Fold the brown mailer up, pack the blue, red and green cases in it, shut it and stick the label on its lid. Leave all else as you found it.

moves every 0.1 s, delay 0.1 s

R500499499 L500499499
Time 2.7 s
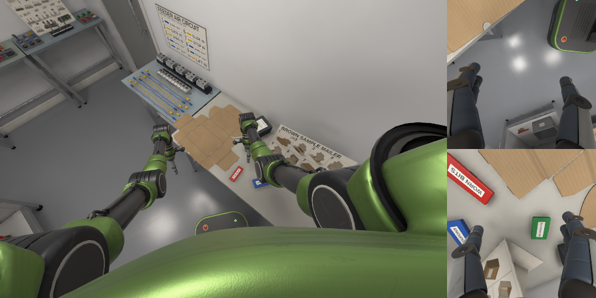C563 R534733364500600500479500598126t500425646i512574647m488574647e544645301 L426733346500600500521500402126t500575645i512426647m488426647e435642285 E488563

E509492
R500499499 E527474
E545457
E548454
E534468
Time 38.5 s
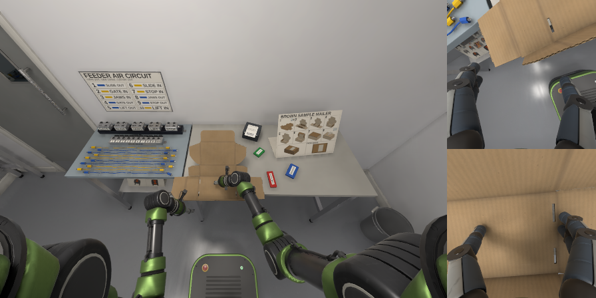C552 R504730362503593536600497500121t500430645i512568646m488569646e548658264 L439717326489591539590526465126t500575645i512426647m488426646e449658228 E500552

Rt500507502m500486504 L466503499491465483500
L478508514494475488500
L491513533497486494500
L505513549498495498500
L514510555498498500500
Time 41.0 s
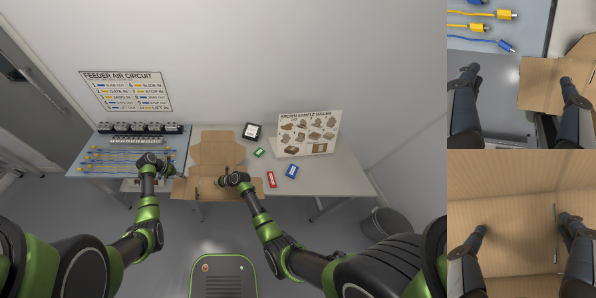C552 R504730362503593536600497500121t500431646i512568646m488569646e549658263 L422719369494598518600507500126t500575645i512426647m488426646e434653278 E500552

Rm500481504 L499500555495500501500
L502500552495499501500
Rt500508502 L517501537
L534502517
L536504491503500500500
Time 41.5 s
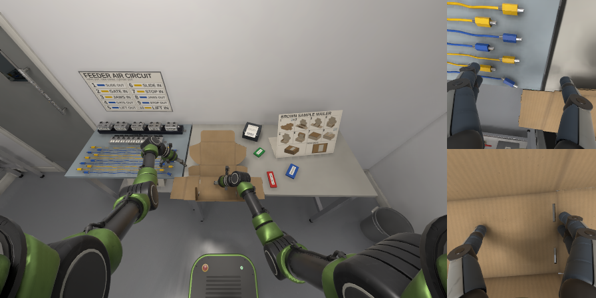C552 R504730362503593536600497500121t500431646i512568646m488569646e549658263 L421719390493599511600507500126t500575645i512426647m488426646e429636305 E500552

L525503470507501500500
Rm500480504 L512503454510501500500
L506503447512501500500
L510504444514501500500
L518504447516502500500
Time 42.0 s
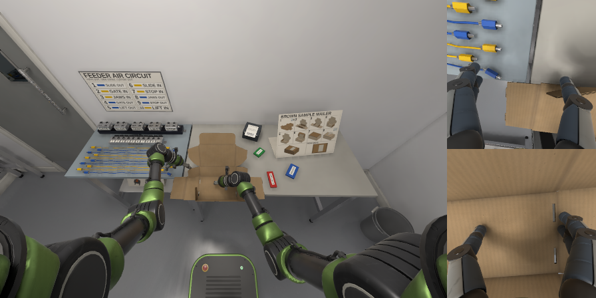C552 R504730362503593536600497500121t500431645i512568646m488569646e549658263 L431721381493598520600507500126t500575645i512426647m488426646e435649287 E500552

L531504457518502500500
Rt500508502 L542505472518502500500
Rm500480504 L548507489516501500500
L549511504513501500500t500501500
L545514518509501500500
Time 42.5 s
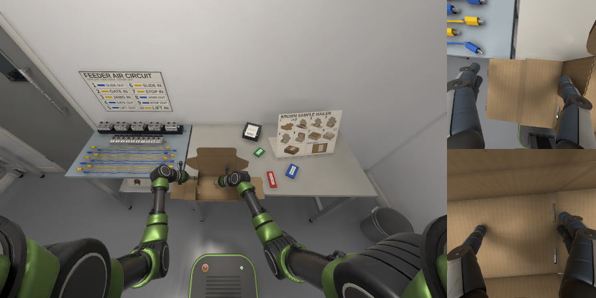C552 R504730362503593536600497500121t500431645i512568646m488568646e549658264 L443722367494591542600507500126t500574646i512426647m488426646e443659259 E500552

L538516529506501500500
L521510521t500502500
L499500500
Rt500509503 L481492478501500499500t500501500
Rm500480504 L470487466
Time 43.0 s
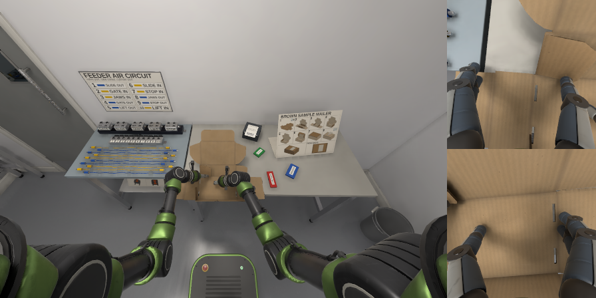C552 R504730362503593536600497500121t500431645i512568646m488568647e548658263 L454726372494587550600507500126t500577646i512426647m488426646e444659259 E500552

L464486466502500500500t500499500
L459487471504500500500
L455488477506500500500
L453488480507501500500
L462490485506500501500
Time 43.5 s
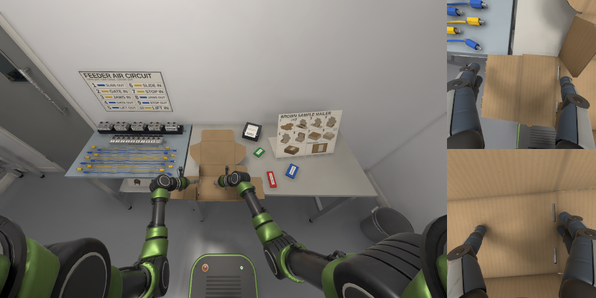C552 R504730362503593536600497500121t500431645i512568646m488568647e548658264 L441721361495585553600506500126t500576646i512426647m488426646e444660249 E500552

L476494491
hold
hold
L500500500500500500500
hold
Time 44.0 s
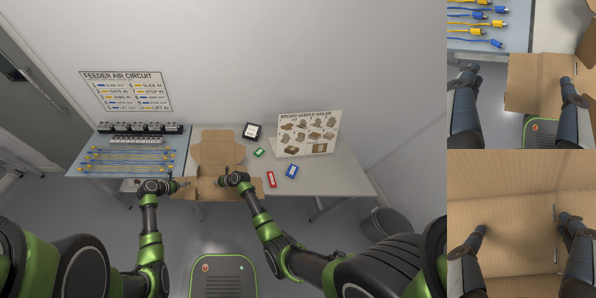C552 R504730362503593536600497500121t500431646i512568646m488568647e549658264 L431719358494582558600507500126t500576646i512426647m488426646e445660245 E500552

hold
R503483496499499500500t500504503i500505500m500485505 L518490500498498499500t500495500i500505500m500506500
R508460492499499501500t500502503i500506500m500487506 L535481501496497498500
R522448479498498503500t500498501m500493504 L551476502494497497500i500504500
R538451463497498505500t500493498m500512498 L558477503492498497500t500498500m500502500
R551461449496498505500t500493497m500516495 L562482503491499497500t500490503i500507502m500508502
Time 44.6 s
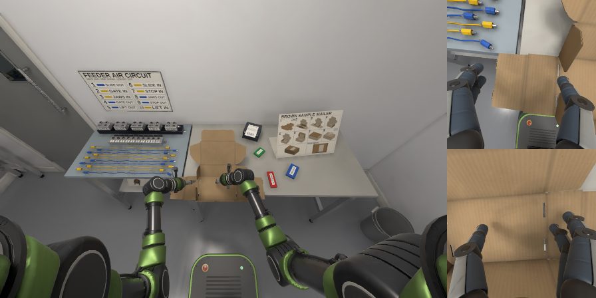C552 R508719358501594534600498501117t500432648i512574646m488557652e551659258 L442714357495584553600505503122t500571646i512431647m488432647e445660242 E500552

R556468444495499504500t500494498m500515495 L563486503491500499500t500498501i500502501m500502501
R557475442495499502500 L563492502492501499500t500493501i500506501m500505501
R557483441495500499500 L563497501492501500500t500504498i500498499m500496499
R557493440496501497500 L562504501493502500500m500496499
R557504443497502495500 L559511501494502500500
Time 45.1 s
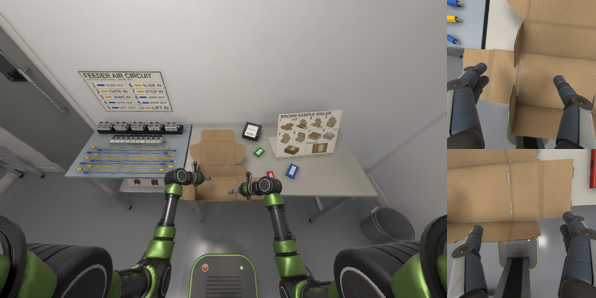C552 R530708336497596529600503503126t500425646i512574646m488573647e556660237 L467710359495590543600504502113t500566647i512435648m488435647e445660248 E500552

R557520458498503493500 L548525506494502500500i500498499
R554533475498503491500 L534537510495501499500
R539530489 L519546510
R521520498 L508548506498501499500
R506513513 L502541502
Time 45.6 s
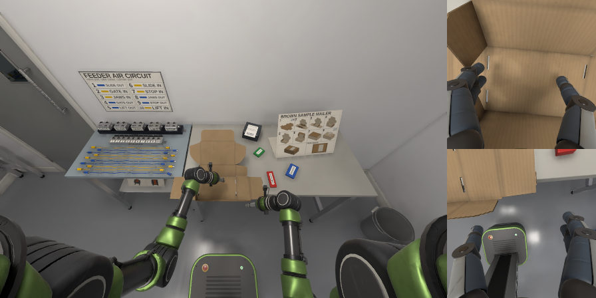C552 R550717323505596526600495499126t500425646i512574646m488574647e552658223 L483723362496593536600504500119t500569646i512432647m488433647e448659258 E500552

R499513527 L500531499
R495511539 L499518498
R492508547
R485506549498500500500
R477506546496501500500
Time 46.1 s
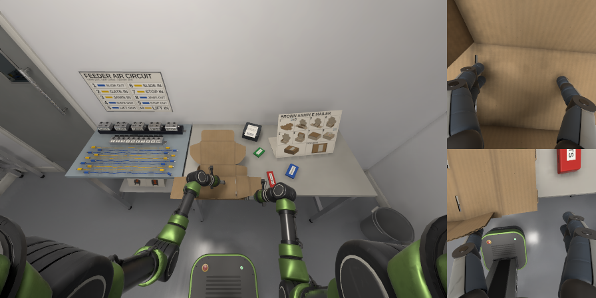C552 R549722339507597525600493500126t500425646i512574646m488574647e554660240 L483730364497593536600503499120t500569645i512432647m488431646e448658262 E500552

R465506534494501500500
R457506520494501500500
R452508503494500500500
R452509490495500500500
R456510477496500500500t500498499
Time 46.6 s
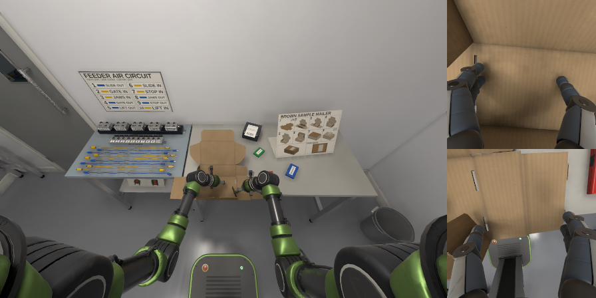C552 R535724346507598518600493499126t500426646i512574646m488574647e555660251 L484730363497593536600503499120t500569645i512432647m488431646e448658261 E500552

R466509472497500500500 Lm500502501
R488504488499500501500t500498499
R511496511501500501500t500498499
R529492527502500501500
R538489534503500500500
